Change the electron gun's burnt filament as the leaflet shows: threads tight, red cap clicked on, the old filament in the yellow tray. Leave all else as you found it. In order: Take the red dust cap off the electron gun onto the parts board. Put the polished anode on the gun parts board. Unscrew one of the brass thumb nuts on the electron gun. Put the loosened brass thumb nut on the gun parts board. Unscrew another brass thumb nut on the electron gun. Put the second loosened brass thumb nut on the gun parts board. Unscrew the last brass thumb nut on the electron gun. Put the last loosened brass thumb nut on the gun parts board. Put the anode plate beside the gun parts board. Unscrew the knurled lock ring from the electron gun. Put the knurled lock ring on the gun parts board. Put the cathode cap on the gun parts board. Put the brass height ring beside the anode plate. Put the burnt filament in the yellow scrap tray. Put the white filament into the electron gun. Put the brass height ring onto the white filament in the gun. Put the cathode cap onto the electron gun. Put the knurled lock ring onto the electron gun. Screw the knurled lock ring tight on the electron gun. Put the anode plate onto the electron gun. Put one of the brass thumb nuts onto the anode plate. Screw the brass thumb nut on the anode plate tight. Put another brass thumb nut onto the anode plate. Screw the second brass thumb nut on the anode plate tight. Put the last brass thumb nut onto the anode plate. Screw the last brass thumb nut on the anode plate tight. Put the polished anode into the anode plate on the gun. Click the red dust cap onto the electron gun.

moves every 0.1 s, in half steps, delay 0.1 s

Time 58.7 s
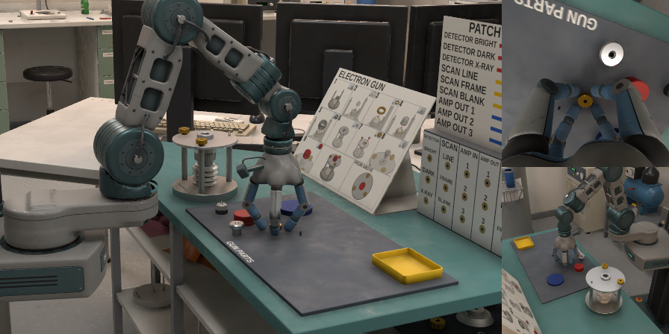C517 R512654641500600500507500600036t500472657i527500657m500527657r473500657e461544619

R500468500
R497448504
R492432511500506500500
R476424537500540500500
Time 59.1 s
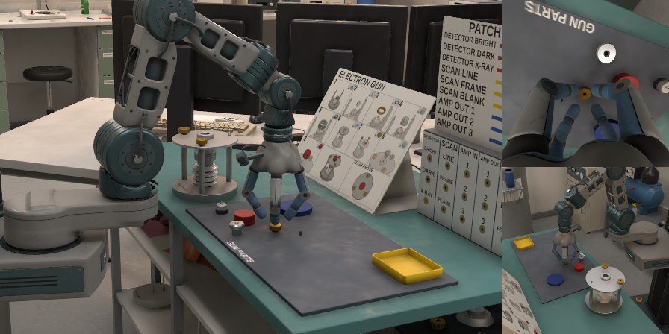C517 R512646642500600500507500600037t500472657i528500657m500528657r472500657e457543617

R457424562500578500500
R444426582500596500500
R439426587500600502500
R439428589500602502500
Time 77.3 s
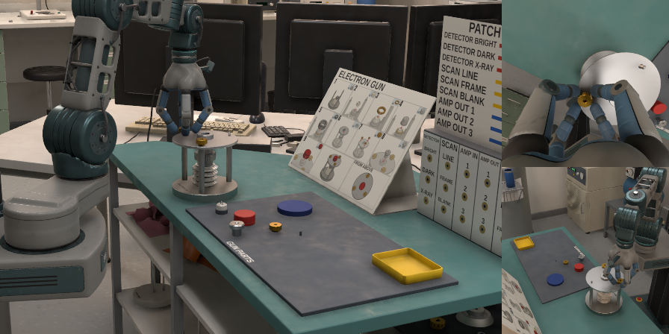C517 R459621718500600500515500401028t500476657i523500658m500523658r477500658e422544657

R500500498500476500500t500504496i490500494m500490494r510500494
R500502498500460500500t500509494i484500490m500484490r516500490
R500500500500432500500m500484491r517500491
R500498500500404500500r517500491e505500497
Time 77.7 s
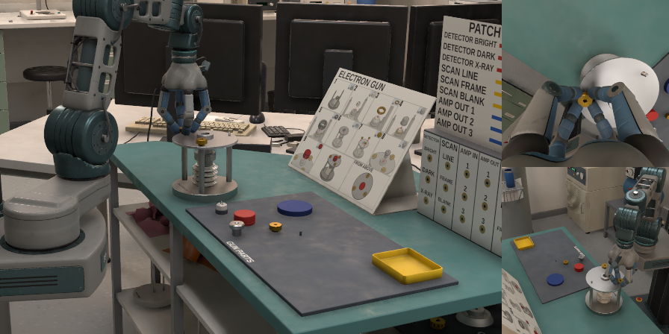C517 R459621718500600500532500405021t500480656i519500657m500519657r480500657e423544657

R500498500500388500500
R500498500500386500500
R500498498500386500500
R500498498500386500500
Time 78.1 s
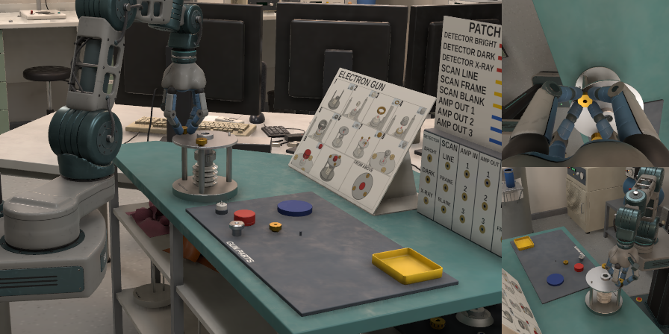C517 R459621718500600500588500453020t500480656i519500657m500519657r480500657e425544656

R500498498500386500500
R500498498500386502500
R500498498500386502500
R500498498500386500500
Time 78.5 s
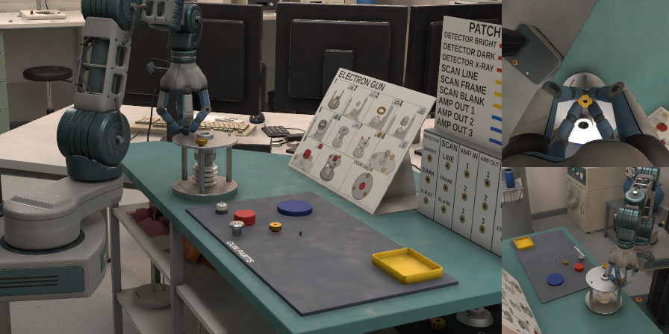C517 R459621718500600500594500533020t500480656i519500657m500519657r480500657e428543654

R500498498500386500500
R500498498500386500500
R500498498500386500500
R500498498500386500500
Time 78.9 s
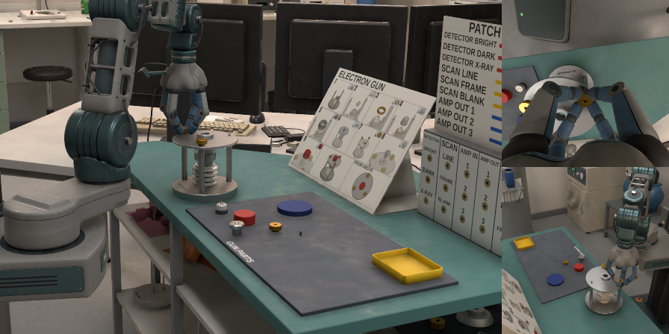C517 R459621718500600500539500592020t500480656i519500657m500519657r480500657e432544652

R500498498500386500500
R500498498500386500500
R500498498500386500500
R502498498500386500500
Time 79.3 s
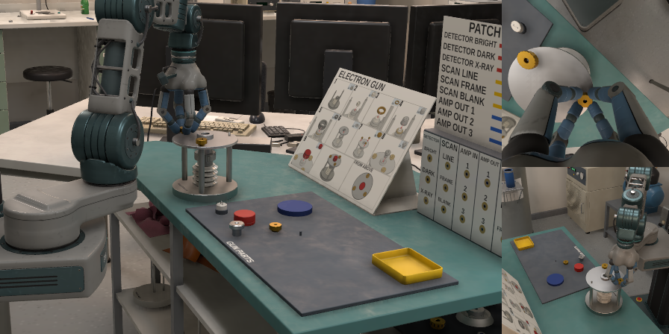C517 R459621718500600500457500591020t500480656i519500657m500519657r480500657e435544651

R502498498500386500500
R502498498500386500500
R502498498500386500500
R500498500500386500500
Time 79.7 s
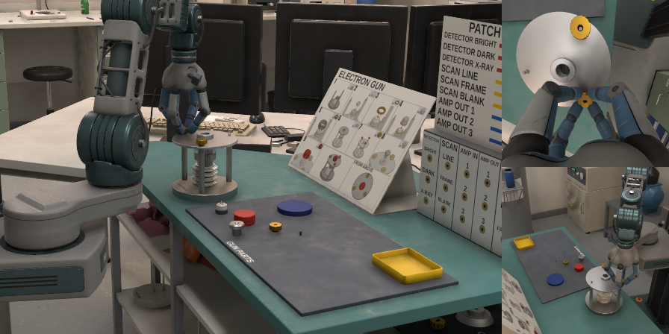C517 R459621718500600500404500529020t500480656i519500657m500519657r480500657e438545650

R500498500500386500500
R500498500500394500500
R500498498502432500500
hold
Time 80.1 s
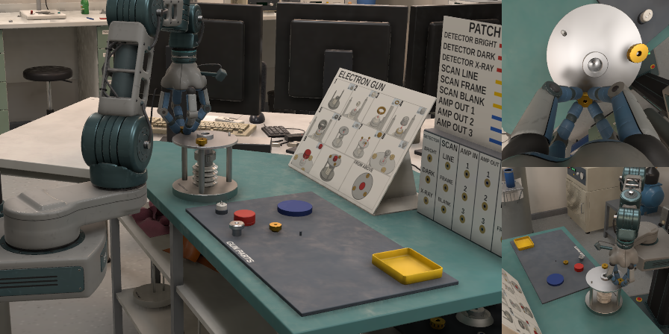C517 R459621718500600499413499451020t500480656i519500657m500519657r480500657e440546649

R502498500500496500500
hold
hold
hold
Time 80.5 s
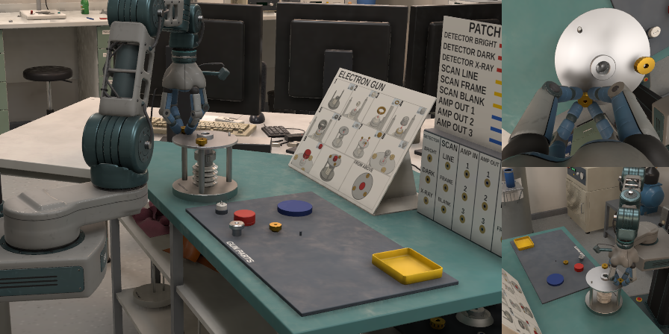C517 R459621718500600500419499441020t500480656i519500657m500519657r480500657e441546649

Rt500504498i492500496m500492496r509500496
R500498500500506498500t500501500i501500500m500501500r501500500
R500498500500524498500t500498500i502500500m500502500r498500500
R500498500500546500500t500496500i504500500m500504500r496500500
R500498498500574500500t500495500i504500500m500504500r495500500
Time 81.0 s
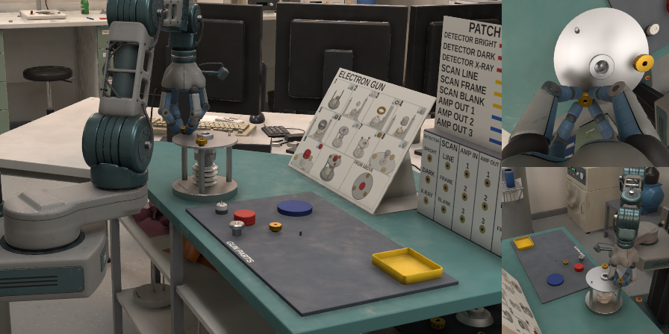C517 R459621718500600500415500447023t500479656i521500657m500521657r479500657e440546649

R500500498500600500500t500497500
R500500500500612500500t500498500i504500500m500503500r497500500
R500500500500614500500t500498501m500503500r497500500
R500500500500614500500i503500500e483494507
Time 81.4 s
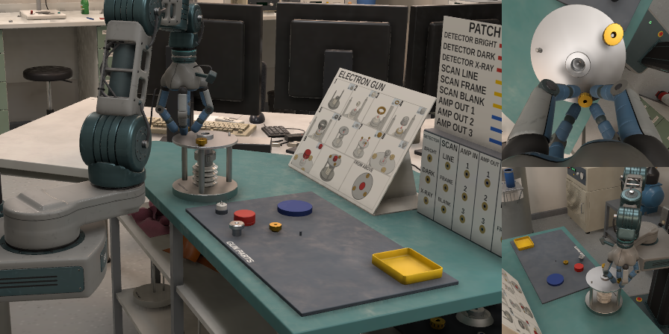C517 R459621718500600500401500510031t500475656i525500657m500525657r474500657e439545649

R498500500500614500500t500498501
R498500500500614500500m500501500
R500500498500614500500t500499500
R502500500500614500500
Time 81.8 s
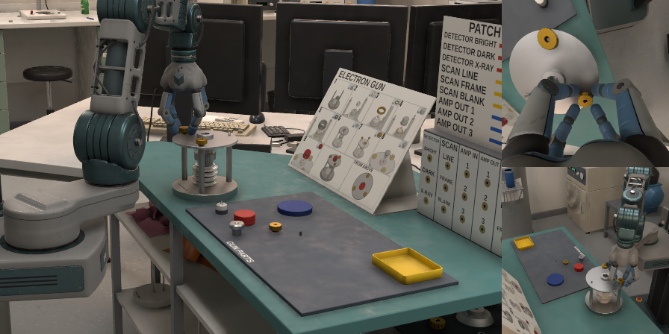C517 R459621718500600500441500580035t500473657i528500657m500527657r472500657e435544650

R500500502500614500500
R500500500500614500500
R500498498500614500500
R500498500500612500500
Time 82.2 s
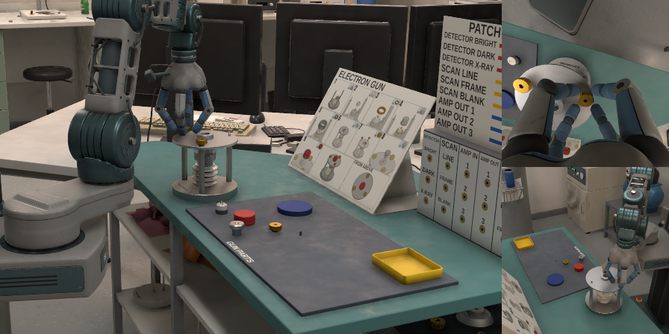C517 R459621718500600500520500598036t500472657i528500657m500527657r472500657e433544652

R500500500500612500500
R500500500500614500500
R500500500500614500500
R500500500500614500500
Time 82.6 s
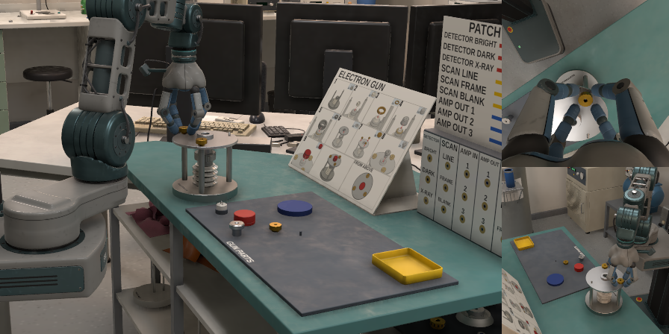C517 R459621718500600500586500551036t500472657i528500657m500527657r472500657e430543653

R500500498500614500500
R500500498500614500500
R500500500500614500500
R500500500500614500500
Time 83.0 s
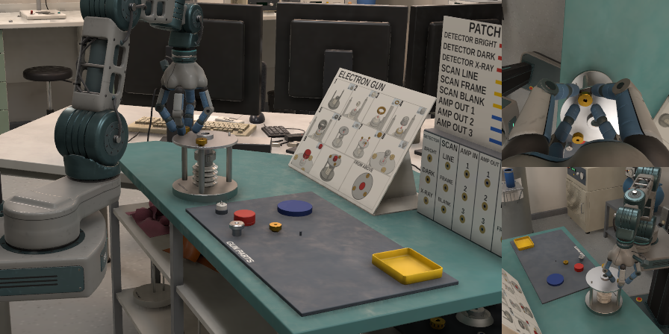C517 R459621718500600500596500471036t500472657i528500657m500527657r472500657e427543655

R500500500500614498500
R498498500500614498500
R498498500500606500500
R500500500500568500500
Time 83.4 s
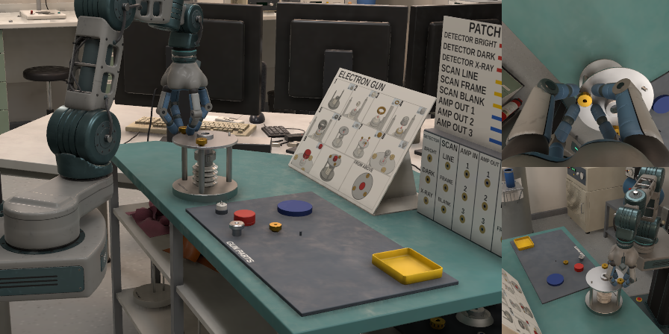C517 R459621718500600500543500410036t500472657i528500657m500527657r472500657e423543656

hold
hold
hold
Rt500511500i489500500m500489500r511500500
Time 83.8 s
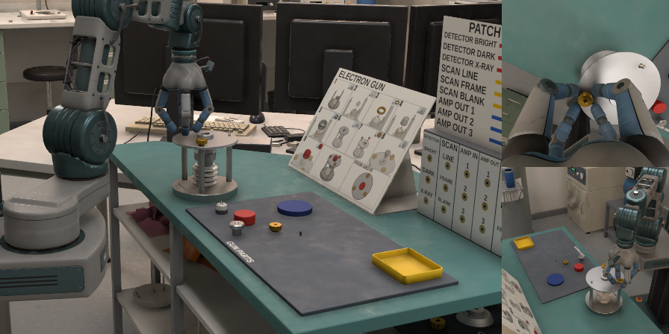C517 R459621718500600500514500401036t500472657i528500657m500527657r472500657e422544657

R500500498500498500500r512500500
R500500498500494500500t500508500i492500500m500492500r508500500
R500500500500488500500t500502498i497500498m500497498r504500498
R500500500500476500500t500507495i490500494m500490494r510500493
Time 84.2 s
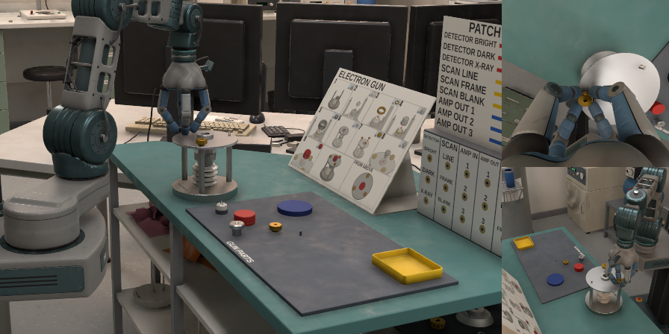C517 R459621718500600500517500401023t500479659i521500658m500521658r479500659e422544657

R500500498500460500500t500511493i484500490m500484490r517500490
R500498498500432500500t500510494r516500491e502500498
R500498500500404500500i485500492r515500492
R500496500500390500500i486500493m500486493
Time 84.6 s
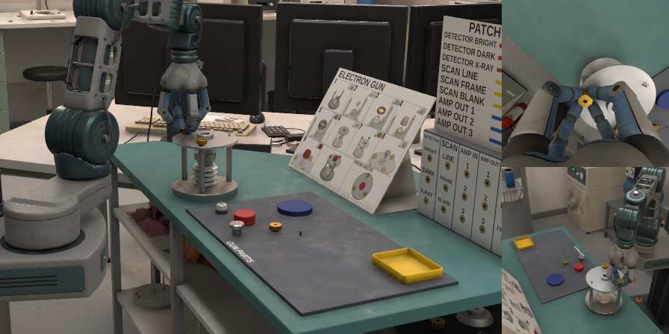C517 R459621718500600500553500415021t500480656i520500656m500520656r480500656e423544657

R500496498500386500500t500509496
R500496498500384500500
R500496498500384502500
R500496498500386502500
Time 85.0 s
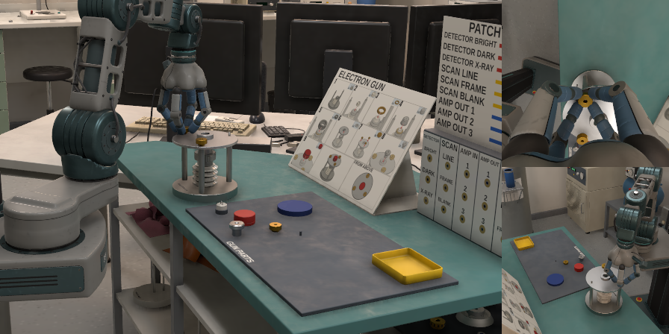C517 R459621718501600500598499482021t500480656i520500656m500520656r480500656e426543655

R500496498500386500500
R500496498502386500500
R500496498500386502500
R500496498500386502500
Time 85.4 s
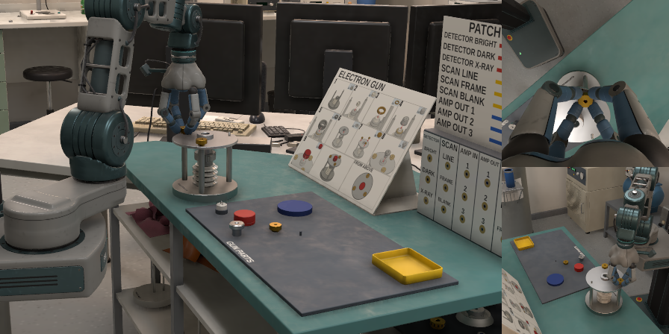C517 R459621718500600500579500561021t500480656i520500656m500520656r480500656e429543653

R500496500500386500500
R500496498500386500500
R500496498500386500500
R500496498500386500500
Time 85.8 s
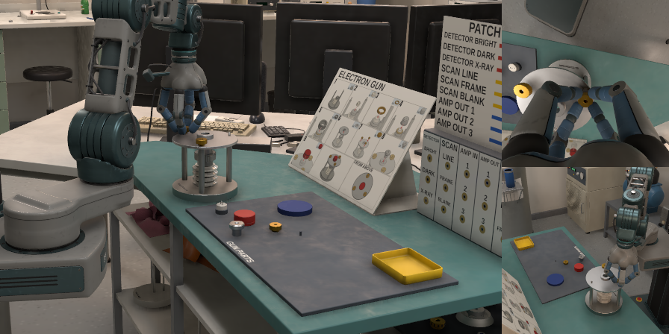C517 R459621718500600500508500600021t500480656i520500656m500520656r480500656e433544652

R500496498500386500500
R500496498500386500500
R500496498500386500500
R500496498500386500500
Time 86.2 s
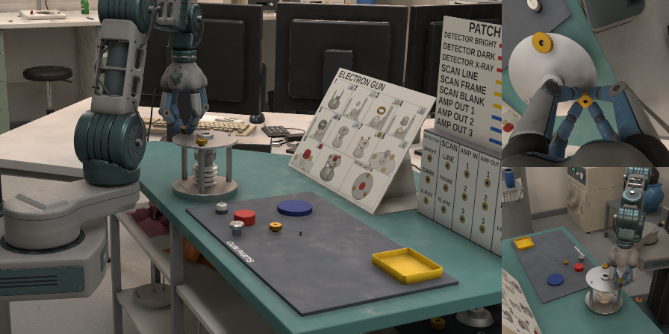C517 R459621718500600500431500573021t500480656i520500656m500520656r480500656e436544650

R500500500500386500500
R500500500500386500500
R500498498500386500500
R500496498500386500500
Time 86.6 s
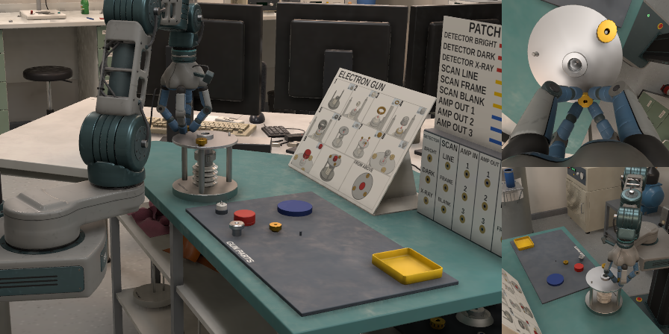C517 R459621718500600500400500498021t500480656i520500656m500520656r480500656e439545650

R500496500500394500500
R500496500500434500500
R500498500500474500500
hold
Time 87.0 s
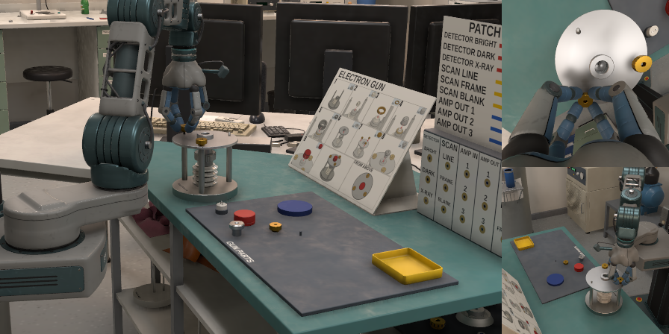C517 R459620718500600500419500441021t500480656i520500656m500520656r480500656e440546649

Rt500504499i491499496m500491496r509499496
Ri491499496r509499496
R500496498t500505498i491499495r509499495
R500488498i491499495r509499495
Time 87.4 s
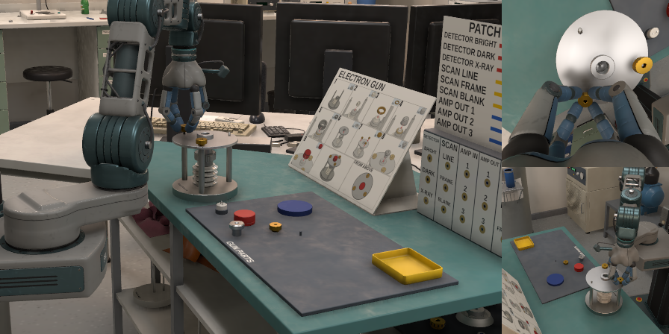C517 R459620718500600500419500441022t500479657i521500656m500520656r480500656e440546649

R503478492500522500500
R509470481500558500500
R521472459500586500500i489499495m500490495r510499495
R535482435500594500500t500507497i488499494m500488494r512499495e492484448
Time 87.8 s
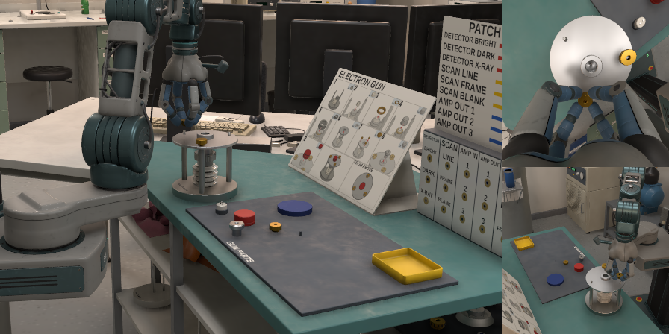C517 R460615715500600500406500465022t500479656i521500656m500520656r480500656e440545647

R549494413500596500500t500508496i486499493m500486493r514499493
R553500399500596500500t500509496i485499493r514499493
R559500390500596500500i485499493r514499493
R559500388498594500500i486499493r514499493
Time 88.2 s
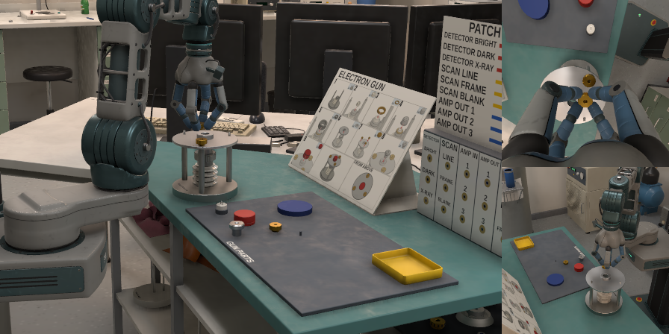C517 R470614697500600501406500534021t500480656i520500656m500520656r480500656e439542634

R559504390498594502500i486499493r514499493
R558510392498594502500i486498493r514498493
R556522392498594500500i486498493r514498493
R554534393498594500500i486498493r514498493
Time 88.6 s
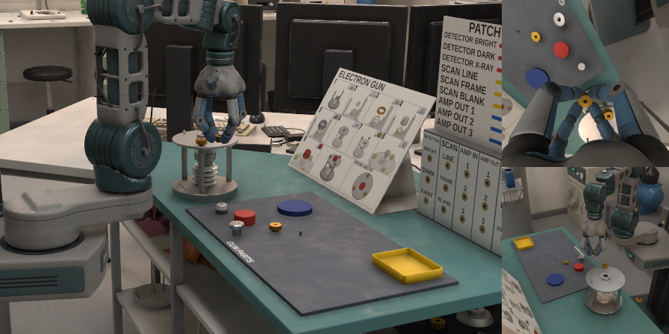C517 R483616673500600500449500586021t500480656i520500656m500520656r480500656e437541620

R553546397500594500500i486498493r514498493
R555552402500596500500i486498493m501486492r514498493
R553556401498596500500i486498493r514498493
R550556403498594500500i486498493r514498493
